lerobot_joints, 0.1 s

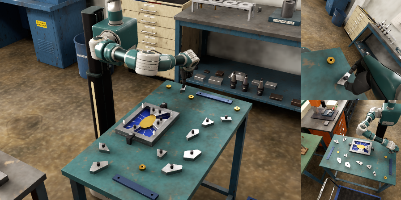R joints 97 21 -108 101 -55 48 123, 396 112 51, -1 0 -100, -50 87 0, 15, tips 15 26 125, 15 68 125, 6 44 74, -10 40 66, -21 39 60. Torso joints 648. Base. Camera 1051 -1426 993, -42 74 -53, 88 48 -3
{"j1.pos": 96.5, "j2.pos": 20.6, "j3.pos": -108.3, "j4.pos": 101.4, "j5.pos": -55.0, "j6.pos": 48.4, "j7.pos": 123.2, "grip.pos": 15, "thumb_x.pos": 14.8, "thumb_y.pos": 25.9, "thumb_z.pos": 124.6, "index_x.pos": 15.0, "index_y.pos": 67.6, "index_z.pos": 125.4, "middle_x.pos": 6.4, "middle_y.pos": 43.7, "middle_z.pos": 73.8, "ring_x.pos": -9.9, "ring_y.pos": 40.2, "ring_z.pos": 66.0, "little_x.pos": -21.5, "little_y.pos": 38.6, "little_z.pos": 60.0, "t1.pos": 648.0, "forward.pos": 0.0, "left.pos": 0.0, "turn_left.pos": 0.0}

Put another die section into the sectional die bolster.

{"j1.pos": 96.7, "j2.pos": 20.6, "j3.pos": -108.5, "j4.pos": 101.7, "j5.pos": -55.5, "j6.pos": 48.0, "j7.pos": 123.3, "grip.pos": 16, "thumb_x.pos": 14.8, "thumb_y.pos": 25.6, "thumb_z.pos": 124.1, "index_x.pos": 14.8, "index_y.pos": 67.3, "index_z.pos": 125.5, "middle_x.pos": 6.3, "middle_y.pos": 43.8, "middle_z.pos": 73.8, "ring_x.pos": -9.9, "ring_y.pos": 40.2, "ring_z.pos": 65.7, "little_x.pos": -21.3, "little_y.pos": 38.6, "little_z.pos": 60.1, "t1.pos": 648.0, "forward.pos": -0.1, "left.pos": -0.1, "turn_left.pos": 0.0}
